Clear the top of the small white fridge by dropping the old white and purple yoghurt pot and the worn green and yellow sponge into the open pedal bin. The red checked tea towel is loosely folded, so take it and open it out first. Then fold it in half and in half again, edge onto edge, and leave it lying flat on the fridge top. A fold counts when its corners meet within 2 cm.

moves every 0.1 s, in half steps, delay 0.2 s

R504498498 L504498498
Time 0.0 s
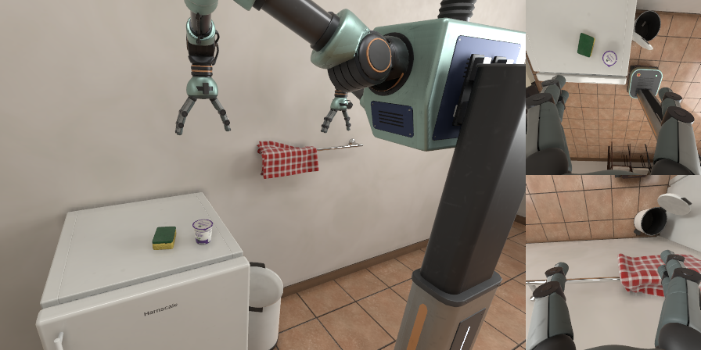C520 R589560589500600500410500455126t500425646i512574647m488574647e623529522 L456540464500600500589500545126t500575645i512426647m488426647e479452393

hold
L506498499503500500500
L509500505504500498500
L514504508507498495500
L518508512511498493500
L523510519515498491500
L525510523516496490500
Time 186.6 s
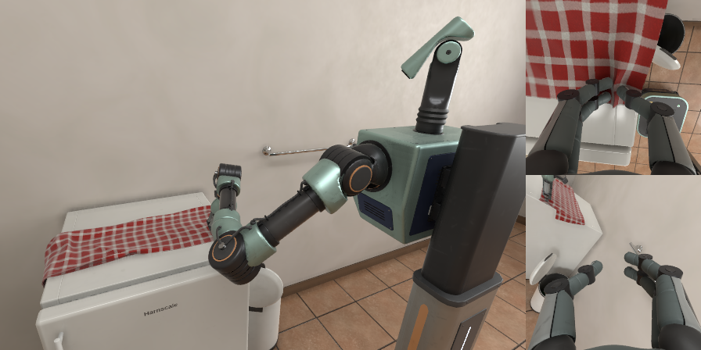C520 R592584547402517514498431572030t500476645i512523647m488523646e710597492 L466634470484598514589508544004t500512645i512492647m488490646e487598386

L502506499t500496500i500506499m500504500
Lt500495500i500506499m500505500
Lt500500499i500503499
Lt500492497i500508497m500505498
L502506499t500479489i500518491m500515492
Lt500469481i500526485m500523487
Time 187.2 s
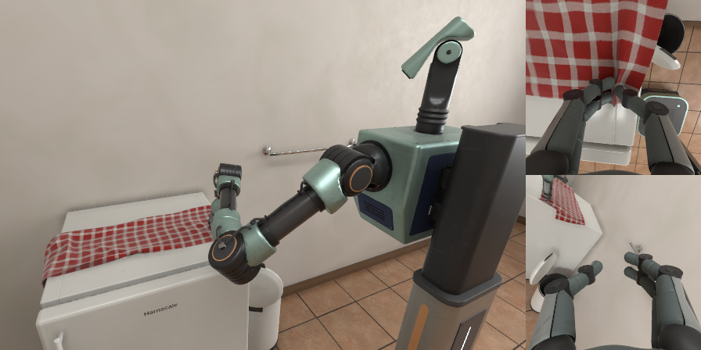C520 R593584547402517514498431572030t500476645i512523647m488523646e710597492 L466634470484598514590508544000t500511646i512494648m488493647e487598386

Lt500467478i500529483m500525486
hold
hold
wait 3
L493482504505498497500
L485458510509498495500
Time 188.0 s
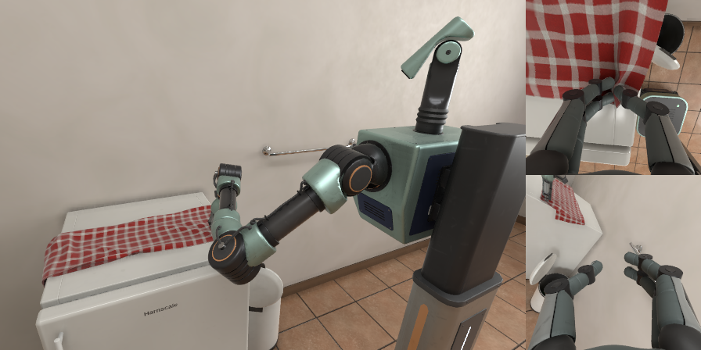C520 R592584547402517514499431572030t500476645i512523647m488523646e710597492 L466634470485598514590508544000t500509645i512493648m488496646e487598386

L479442516511500494500
L477440517509500495500t500472483i500526486m500519490
L476442522510500497500t500479489i500517491m500514493
L474448528511500499500t500485493i500512494m500510496
L471454531511500503500
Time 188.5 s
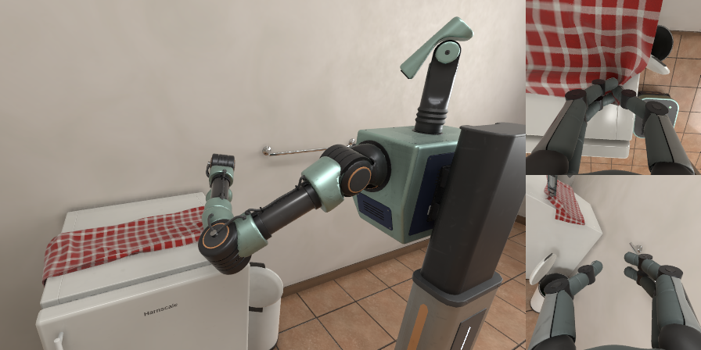C520 R592584547402517514498431572030t500476645i512523647m488523646e710597492 L462623474488597521589501545000t500507645i512498647m488496645e481589388

L471456534509500504500
L469456535509500504500
L469458535509500504500
L468460538510500506500m500510495
L468462538508500507500
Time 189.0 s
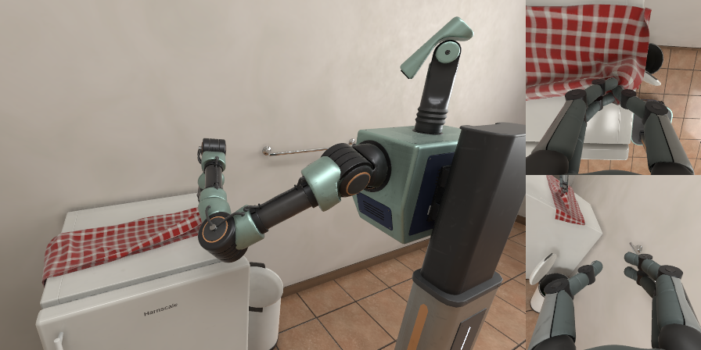C520 R592584547402517514498431572030t500476645i512523647m488523646e710597492 L453611483487595529589499545000t500507645i512498647m488496646e480592399

L467468540508500507500
L466474543509500504500
L466482546509500504500t500484492i500513493m500511495
L465486548509498504500t500485493i500512494m500510496
L466494550507498505500t500484492i500513493m500511495
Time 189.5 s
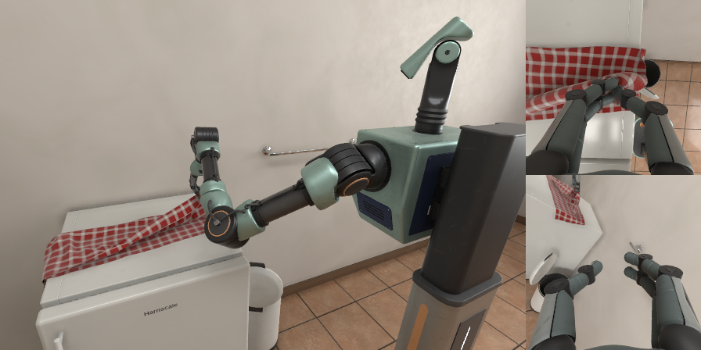C520 R592584547402517514498431572030t500476645i512523647m488523646e710597492 L444603494483592536590499545000t500507645i512498647m488496646e481593414

L467500552507500505500
L467506552507500505500
L467508549507500505500t500481489i500516491m500514493
L472506545507500505500t500478487i500518490m500516492
L478504535506500503500t500475485i500521488m500519490
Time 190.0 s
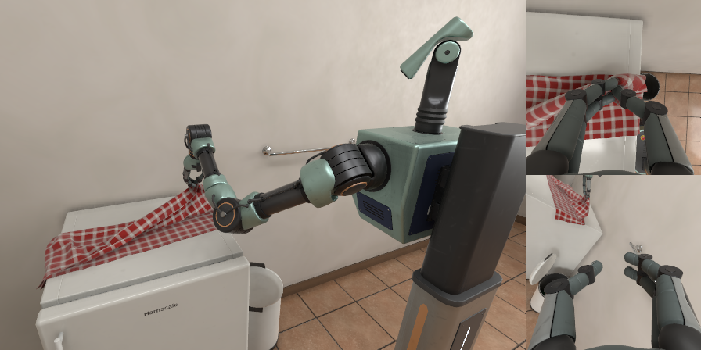C520 R592584547402517514498431572030t500476645i512523647m488523646e710597492 L435603509480588542589499545000t500507645i512498647m488496646e485593429

L487502518i500520488m500518490
Lt500481489i500515491m500514493
L502498499t500485493i500512494m500510496
L501498497
hold
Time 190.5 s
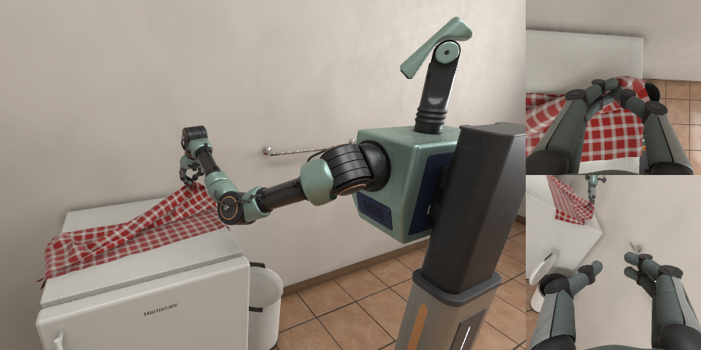C520 R592584547402517514498431572030t500476645i512523647m488523646e710597492 L430604515478587545589499545000t500507645i512498647m488496646e486591433

Lm500511495
Lt500485492
hold
hold
hold
hold
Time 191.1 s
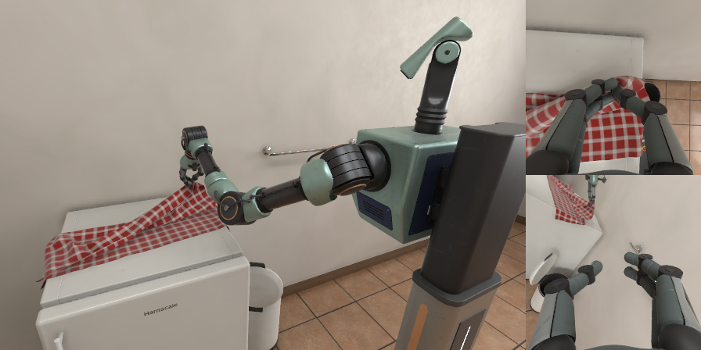C520 R592584547402517514498431572030t500476645i512523647m488523646e710597492 L430604515478587545589499545000t500507645i512497647m488496646e486591433

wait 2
L510518502498498501500
L515540503497494499500
L522552504496494497500
L524552498496494497500
L531546490496494497500
L537542480494494497500
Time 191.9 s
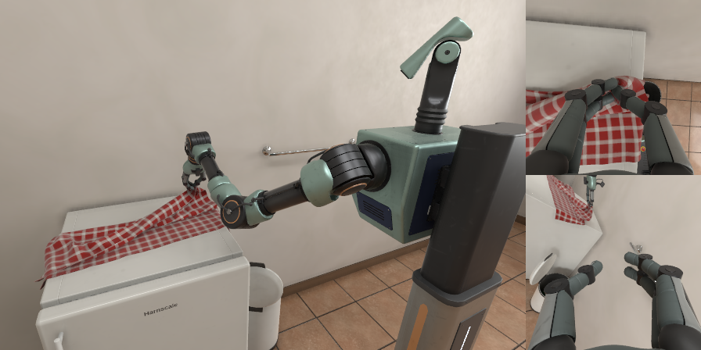C520 R592584547402517514498431572030t500476645i512523647m488523646e710597492 L434612516478588542588500548000t500507645i512497647m488496646e489597433

L539530470494496497500
L540526465493496495500
L540522460493496495500
L540520460493496495500
L540518460494496497500
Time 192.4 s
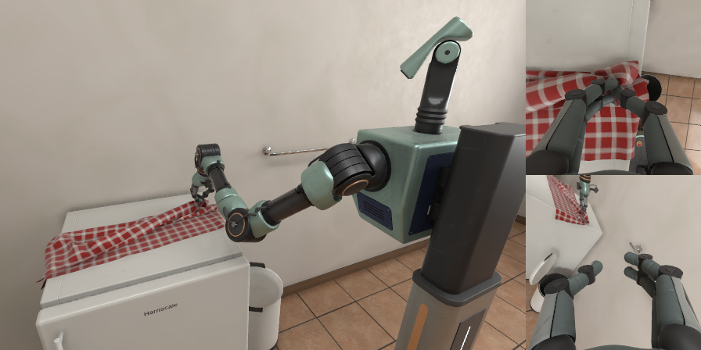C520 R592584547402517514498431572030t500476645i512523647m488523646e710597492 L443622509479591536586499552000t500507645i512497647m488496646e493604425

L540514460495496496500
L537512460495498496500
L535510459496498497500
L535508459496498497500
L532506458
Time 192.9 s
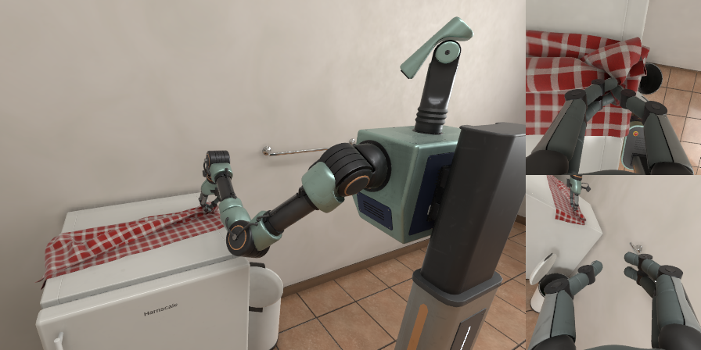C520 R592584547402517514498431572030t500476645i512523647m488523646e710597492 L453627499480593531584499554000t500507645i512497647m488496646e494608414

L529506462496500497500
L525504466
L515502478
hold
hold
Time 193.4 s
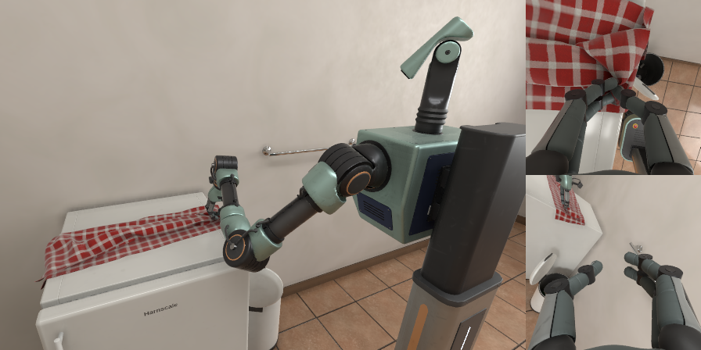C520 R592584547402517514498431572030t500476645i512523647m488523646e710597492 L461629490481594529583500555000t500507645i512497647m488496646e493607404

L500498500
hold
hold
hold
hold
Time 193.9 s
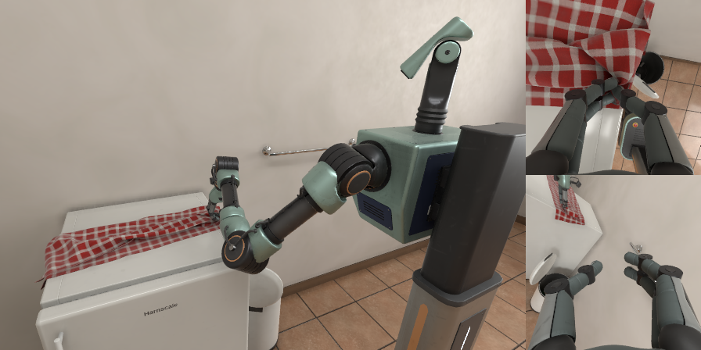C520 R592584547402517514498431572030t500476645i512523647m488523646e710597492 L461629489482594529583500555000t500507645i512497647m488496646e493607404

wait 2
L503476489499500498500
L504454482498502496500
L506440477498502496500
L506438477498502496500
L505438475497504495500
L504442478
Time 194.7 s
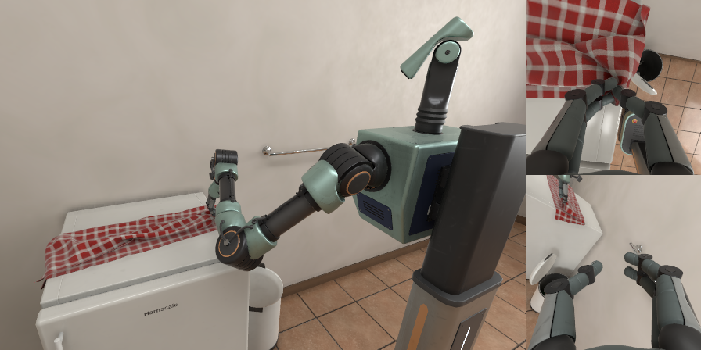C520 R592584547402517514498431572030t500476645i512523647m488523646e710597492 L462620486484595528584499554000t500507645i512497647m488496646e486601401

L503464489
L499488503
L497516515502500499500
L494536523503500501500
L493544529504498503500
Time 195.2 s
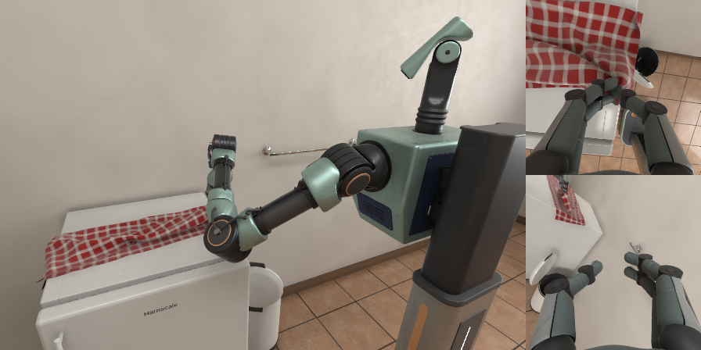C520 R592584547402517514498431572030t500476645i512523647m488523646e710597492 L462611484486595527585497553000t500507645i512497647m488496646e483597401

L491540530503498505500
L488536533503498505500
L487532534
L488530536504498503500
L488528536504498503500
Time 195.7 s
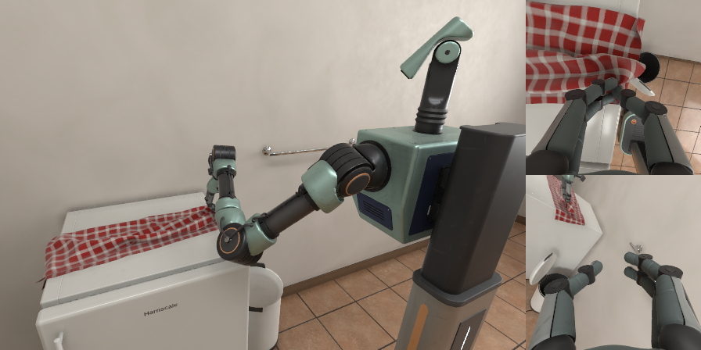C520 R592584547402517514498431572030t500476645i512523647m488523646e710597492 L460621491484594529584498554000t500507645i512497647m488496646e490605408

L486528537502498504500
L485528535502498504500
L487526532502498504500
L490522528
L493512517502500504500
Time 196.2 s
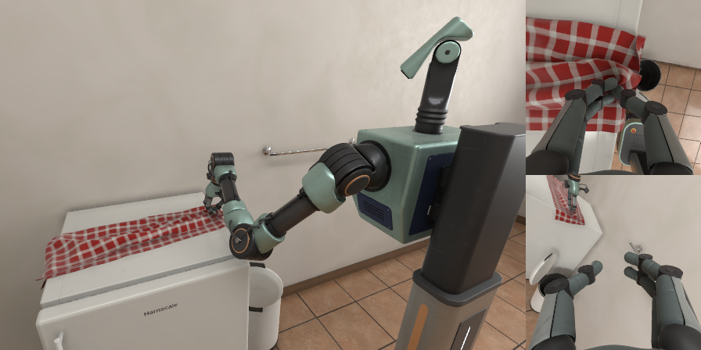C520 R592584547402517514498431572030t500476645i512523647m488523646e710597492 L455630502481593530583499555000t500507645i512497647m488496646e497610420

hold
hold
hold
hold
hold
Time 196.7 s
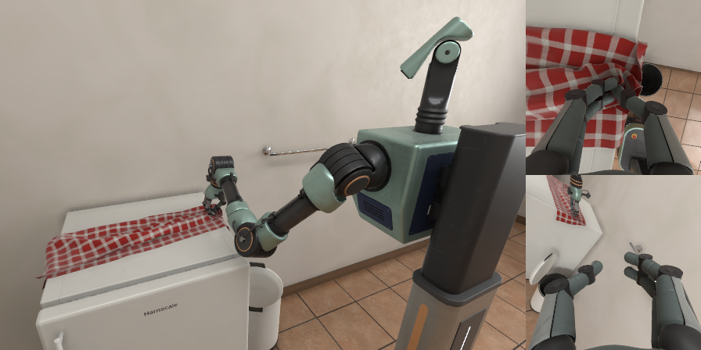C520 R592584547402517514498431572030t500476645i512523647m488523646e710597492 L454632505479593531583500555000t500507645i512497647m488496646e499610422

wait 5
L509486486495500496500
L517474473492500493500
L522470465490500494500
L524474460490500494500
L529482457493500495500
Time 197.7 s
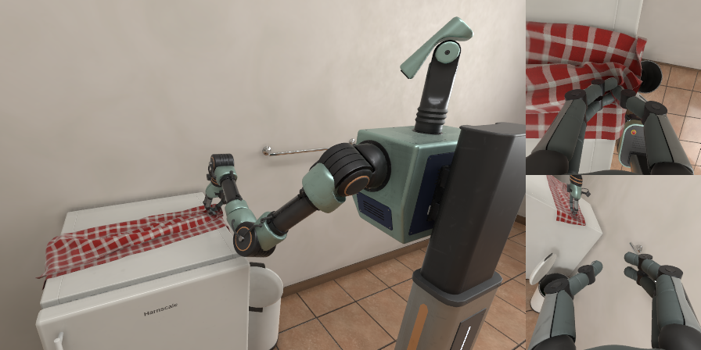C520 R592584547402517514498431572030t500476645i512523647m488523646e710597492 L456629502482594528583500555000t500507645i512497647m488496646e497609421

L532492453495500496500
L532498449
L528504451
L525512462503500501500
L516520475504500503500
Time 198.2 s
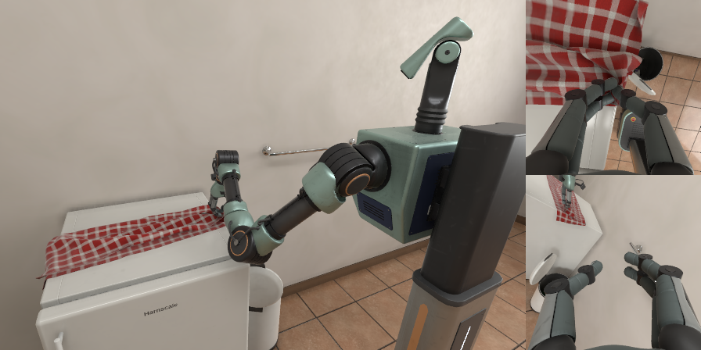C520 R592584547402517514498431572030t500476645i512523647m488523646e710597492 L463626492485596523583500555000t500507645i512497647m488496646e495609412

L505522493505500504500
L495522507506500503500
L491520514506500503500
L491518512
L495510507503500501500
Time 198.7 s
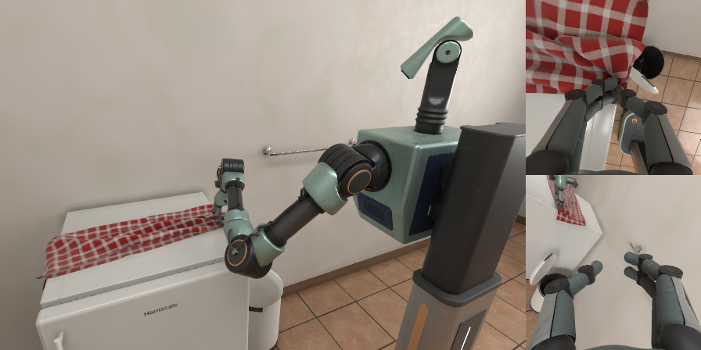C520 R592584547402517514498431572030t500476645i512523647m488523646e710597492 L466632487482595527583500555000t500507645i512497647m488496646e496610402

hold
Lt500482490i500515492m500513494
Lt500479488i500518490m500516492
Lt500476485i500520488m500518490
Lt500475485i500521488m500519490
L502504499t500483490i500513492m500511494
L504502503t500504497i500492498m500492499
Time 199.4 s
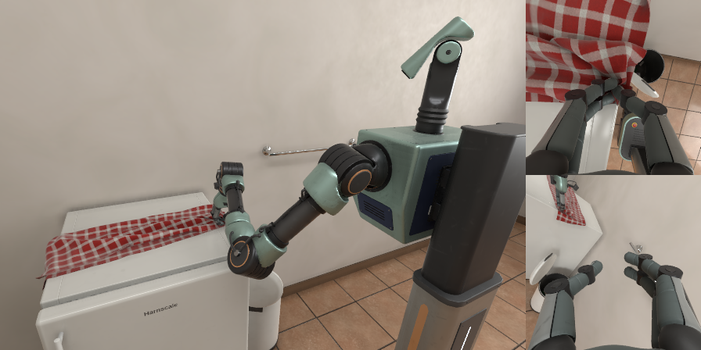C520 R592584547402517514498431572030t500476645i512523647m488523646e710597492 L465633489481594529583500555000t500507645i512497647m488496646e496611403

L506502503t500523500i500474500m500476501
L506502503t500527501i500471500m500472501
L507498501t500524502i500475501m500472502
L504500500t500511501i500488500m500476501
L504500500t500503500i500496500m500482500
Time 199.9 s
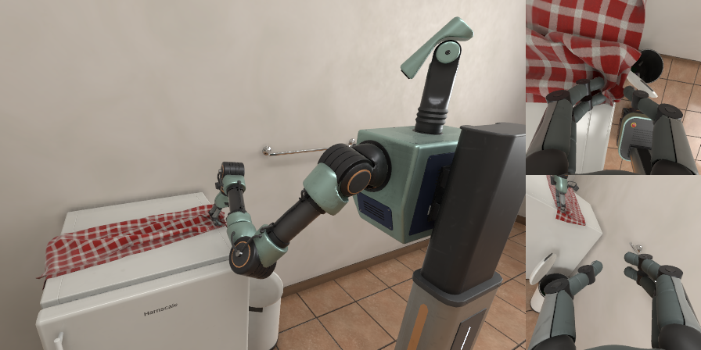C520 R592584547402517514499431572030t500476645i512523647m488523646e710597492 L466633490482594529583499555040t500530645i512472647m488474645e497612404

L505500502m500488500
L505500502
L505500502m500498501
L505500502m500501501
L505500502m500503502
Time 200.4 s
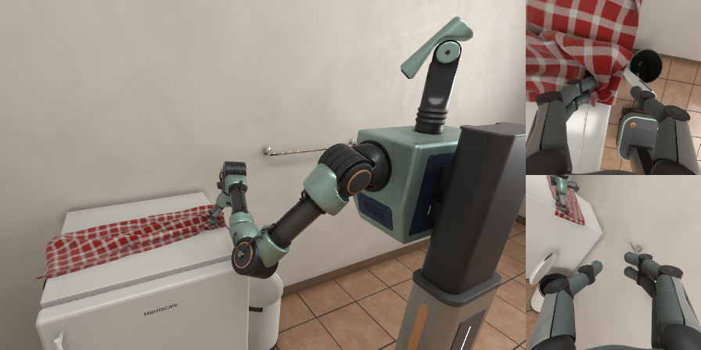C520 R592584547402517514498431572030t500476645i512523647m488523646e710597492 L468633491481594528583500555053t500533645i512468647m488458645e499613406

L505500502m500506501
L506502503m500508501
L506502503m500509501
L506500503m500509500
L505482502502502499500m500508500
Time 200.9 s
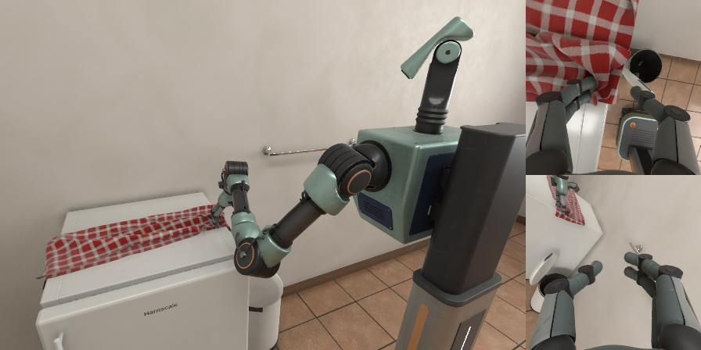C520 R592584547402517514499431572030t500476645i512523647m488523646e710597492 L469633492481594528583500555051t500533645i512468647m488462647e500614407

L503458501502504499500m500507500
L496450500500514500500m500503500
L491462500500528500500m500499500
L487478500501536502500
L487486500501538502500
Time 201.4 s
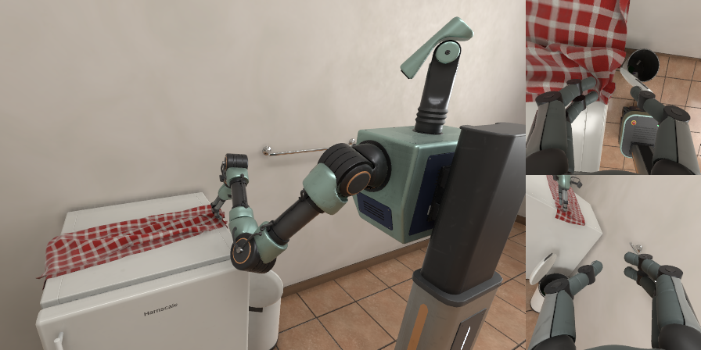C520 R592584547402517514499431572030t500476645i512523647m488523646e710597492 L469625493484594530589500546047t500533645i512468647m488470647e496610408

L488492502500538500500
L488494502500538500500
L488494502503536501500
L488496499503538501500
L488498499501538502500
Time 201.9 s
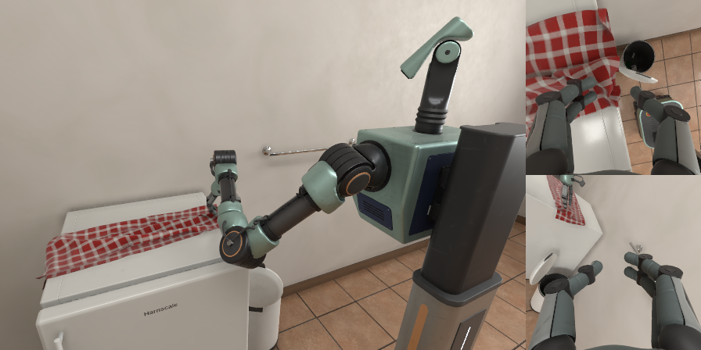C520 R592584547402517514498431572030t500476645i512523647m488523646e710597492 L465623494495594534599501513048t500533645i512468647m488468647e490605406

L488496502501538502500
L488496504500538500500
L488498502500538500500
L488498502501538502500
L488496502501538502500
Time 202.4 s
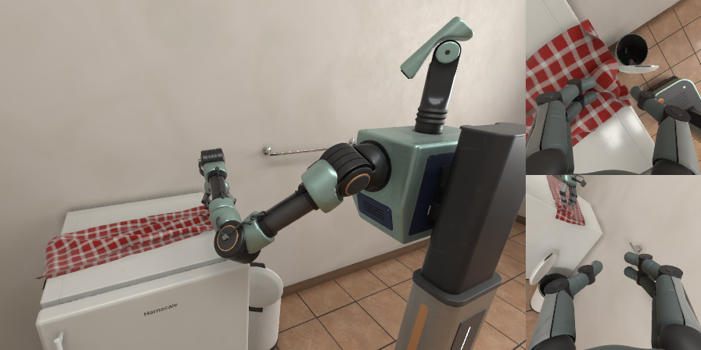C520 R592584547402517514498431572030t500476645i512523647m488523646e710597492 L462623494506594535598501479048t500533645i512468647m488468647e487602408

L489496501501538502500
L489498501499538503500
L488498504499538503500
L488496504501538502500
L488496502501538502500
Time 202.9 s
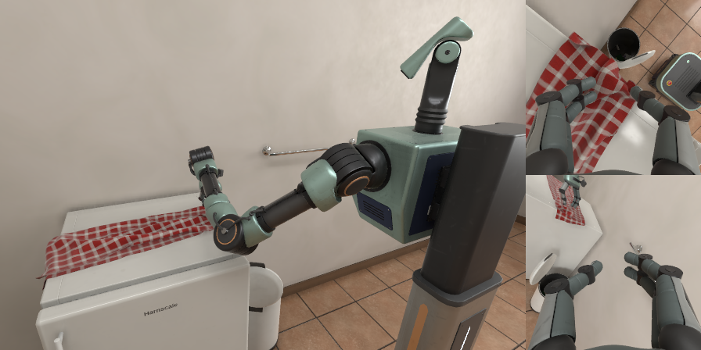C520 R592584547402517514498431572030t500476645i512523647m488523646e710597492 L459623495516594531584503447048t500533645i512468647m488468647e486600414

L489498501501536502500
L489498501500534500500
L492496502500530500500
L494496501499524503500
L496498500499520503500
